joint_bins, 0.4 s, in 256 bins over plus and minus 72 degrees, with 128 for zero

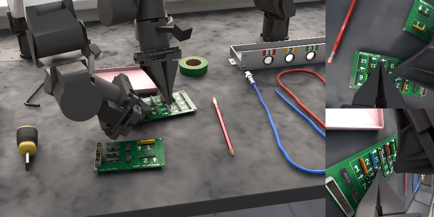R joints 22 37 96 39 40 14, 365 -31 775, -19 75 -63, -11 62 77, 0. L joints 58 24 104 43 113 -111, 365 9 792, 40 9 -91, 22 -98 1, 1. Camera 987 -26 1176, -84 3 -55, 7 100 -4

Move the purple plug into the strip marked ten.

128 128 128 128 128 128 0 131 128 133 122 135 129 0
